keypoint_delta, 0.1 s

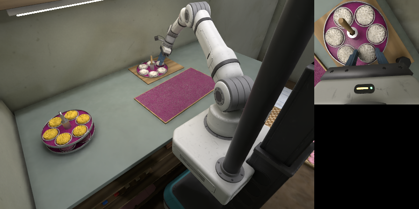R -4 622 1155, -42 91 -5, -14 -1 99, 53. Base. Camera 1469, -3 67 74, 100 4 0

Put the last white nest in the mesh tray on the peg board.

R500510500499501505500501496
